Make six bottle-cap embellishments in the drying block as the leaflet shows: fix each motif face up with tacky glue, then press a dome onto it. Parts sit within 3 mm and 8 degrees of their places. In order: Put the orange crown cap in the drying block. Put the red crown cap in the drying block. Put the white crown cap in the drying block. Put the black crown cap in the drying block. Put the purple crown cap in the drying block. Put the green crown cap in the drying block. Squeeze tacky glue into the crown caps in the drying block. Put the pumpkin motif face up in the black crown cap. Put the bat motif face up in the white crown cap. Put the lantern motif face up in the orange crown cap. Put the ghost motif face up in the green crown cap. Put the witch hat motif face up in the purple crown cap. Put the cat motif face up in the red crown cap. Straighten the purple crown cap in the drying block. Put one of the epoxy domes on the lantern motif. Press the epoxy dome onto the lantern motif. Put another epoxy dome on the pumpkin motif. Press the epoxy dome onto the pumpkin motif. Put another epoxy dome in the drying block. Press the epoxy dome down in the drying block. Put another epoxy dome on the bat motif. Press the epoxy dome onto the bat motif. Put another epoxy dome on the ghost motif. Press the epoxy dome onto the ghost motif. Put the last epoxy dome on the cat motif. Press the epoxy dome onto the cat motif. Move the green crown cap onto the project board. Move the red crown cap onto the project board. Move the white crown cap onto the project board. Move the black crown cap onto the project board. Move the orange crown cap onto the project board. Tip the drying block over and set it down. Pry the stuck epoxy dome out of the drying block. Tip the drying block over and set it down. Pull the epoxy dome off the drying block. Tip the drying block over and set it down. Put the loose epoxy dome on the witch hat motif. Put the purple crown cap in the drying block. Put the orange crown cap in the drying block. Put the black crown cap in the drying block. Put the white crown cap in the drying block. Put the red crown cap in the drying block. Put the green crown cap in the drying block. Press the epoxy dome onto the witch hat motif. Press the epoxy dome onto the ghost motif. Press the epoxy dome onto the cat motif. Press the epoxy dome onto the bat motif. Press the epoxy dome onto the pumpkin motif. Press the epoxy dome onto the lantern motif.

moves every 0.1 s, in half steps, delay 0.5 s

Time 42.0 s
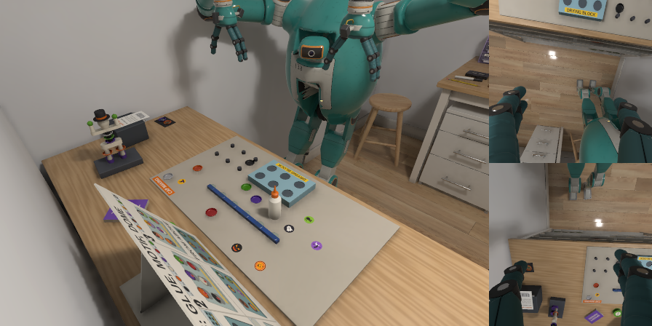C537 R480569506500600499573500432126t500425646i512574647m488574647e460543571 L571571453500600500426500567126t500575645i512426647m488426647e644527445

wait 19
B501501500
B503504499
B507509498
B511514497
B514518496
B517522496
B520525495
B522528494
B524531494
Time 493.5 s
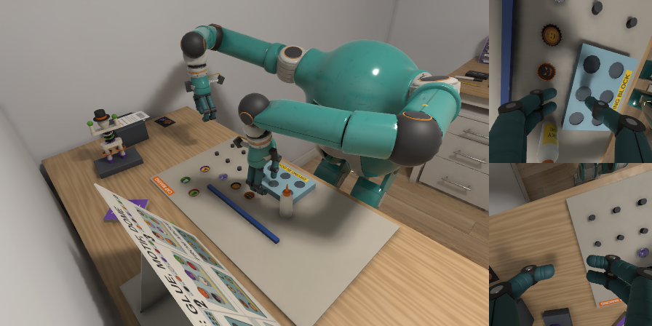C537 R459611467500600499546499411041t500470629i512529631m488529631e466564541 L509626398512598515560481577042t500530646i512472647m488471646e568569355

Lt500523500i500514498m500514498
Lt500515501i500517495m500517495
Lt500513500i500517494m500517494
Lt500509501i500516493m500516493
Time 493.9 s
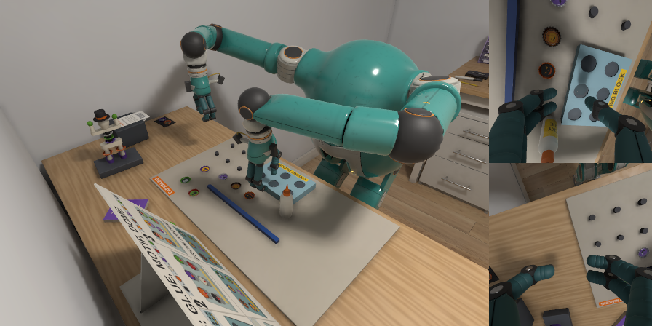C537 R459611467500600499546499411041t500470629i512529631m488529631e466564541 L509623398512598515560481577042t500530646i512472647m488471646e569568355

Lt500508500i500515492m500515492
Lt500507500i500515491m500515491
Lt500507500i500514490m500514490
Lt500507500i500513490m500513490
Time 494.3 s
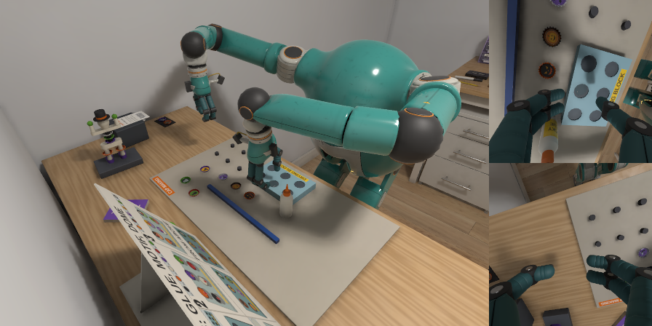C537 R459611467500600499546499411041t500470629i512529631m488529631e466564541 L509623398512598515560481577043t500549647i512488643m488488642e569568355

Lt500506500i500512489m500512489
Lt500506500i500509490m500510490
Lt500506499i500506491m500506491
L496502496t500507499i500504493m500504493
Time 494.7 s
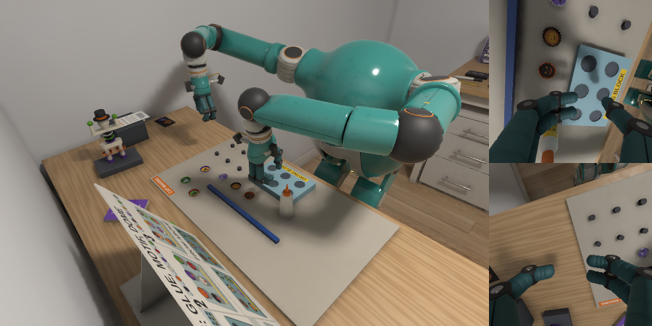C537 R459611467500600499546499411041t500470629i512529631m488529631e466564541 L509623398512598515560481577035t500558647i512506633m488506633e568568355

L481508479t500507499i500502494m500502494
L465514462t500506499i500502494m500501494
L456518453t500507497i500501494m500501494e483508512
L458516458t500509496i500501494m500501494
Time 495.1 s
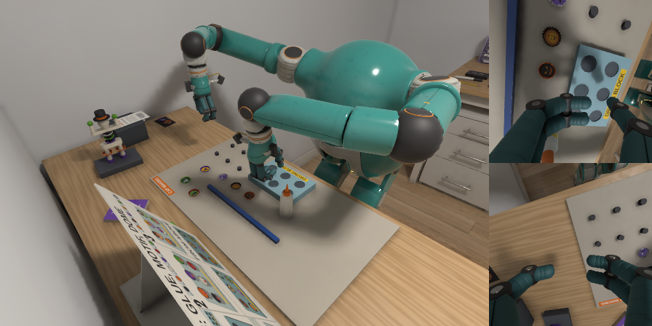C537 R459611467500600499546499411041t500470629i512529631m488529631e466564541 L509623398512598515560481577031t500565647i512518622m488518622e568568355

L472508474t500509496i500500494m500500494
L491504492t500508497i500500495
Lt500505498
hold
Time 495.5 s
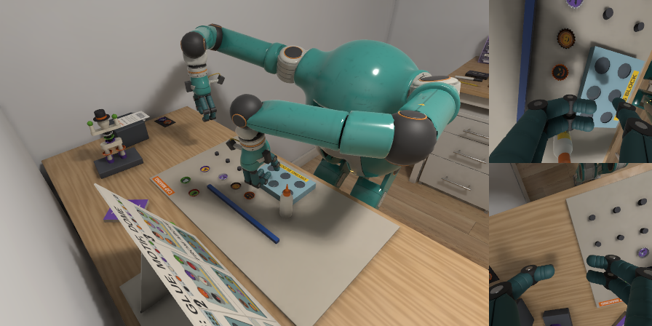C537 R459611467500600499546499411041t500470629i512529631m488529631e466564541 L502626391512598515560481577037t500574645i512521613m488521613e566570357

hold
L499518499
L497536500
L499536501
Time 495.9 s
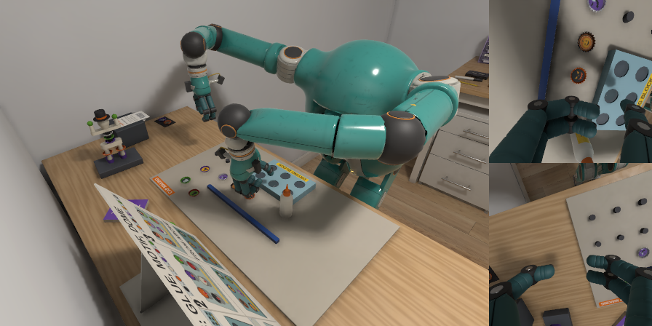C537 R459611467500600499546499411041t500470629i512529631m488529631e466564541 L499627388512598515560481577047t500585641i512521607m488521607e564571358

L500524500
L500512500
hold
hold
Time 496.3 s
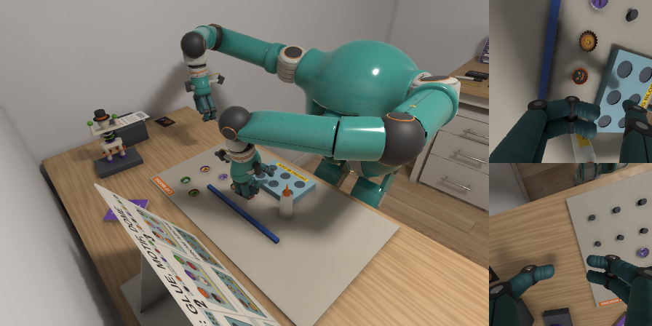C537 R459611467500600499546499411041t500470629i512529631m488529631e466564541 L499631388512598515560481577048t500585640i512521606m488521607e564573358

L500506500
L500510500
L500508500
hold
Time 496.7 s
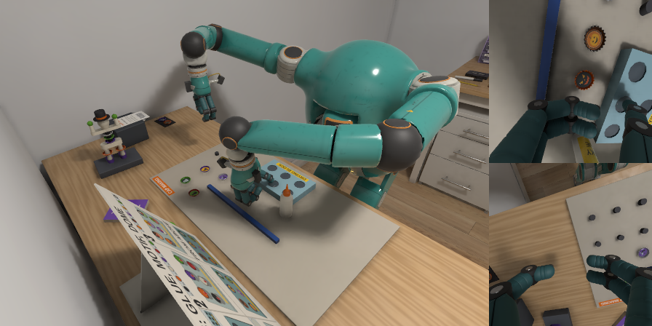C537 R459611467500600499546499411041t500470629i512529631m488529631e466564541 L499634388512598515560481577048t500585640i512521606m488521607e564575358

hold
L500504500t500499500
L500506500t500498501
hold
Lt500496502
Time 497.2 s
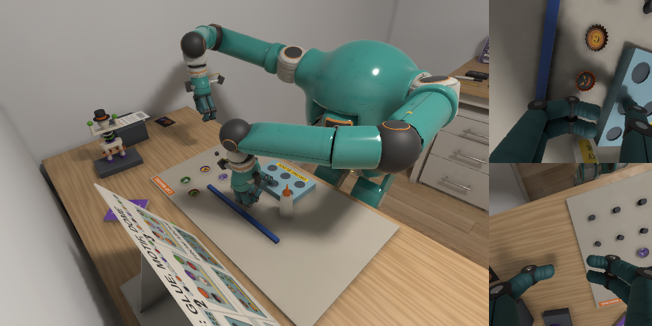C537 R459611467500600499546499411041t500470629i512529631m488529631e466564541 L499636388512598515560481577048t500586640i512521606m488521607e563575358

Lt500495503
hold
Lt500495503
L503502500499500501500t500496502
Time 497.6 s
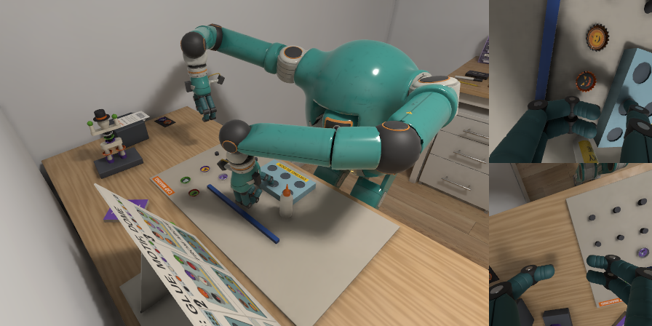C537 R459611467500600499546499411041t500470629i512529631m488529631e466564541 L499636388512598515560480577048t500586640i512521606m488521607e563576358

L506504500t500497502
L504504498t500498501
hold
Lt500500499
hold
Lt500499500
L504502498t500496502
